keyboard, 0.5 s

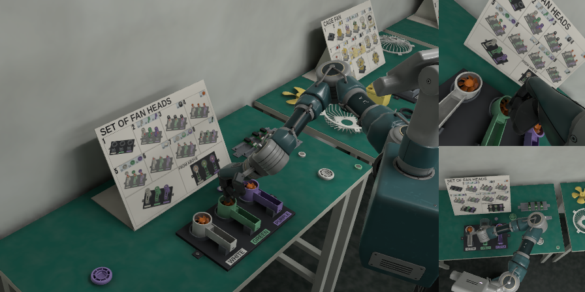R 96 966 1130, -2 100 0, -75 -1 66, 0, tips 21 44 80, 18 44 123, 6 44 74, -10 40 66, -22 39 60. Base. Camera 1035, 4 57 82, 100 -7 0

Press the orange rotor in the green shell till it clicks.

> a3 r19 s1 index 0 1 0
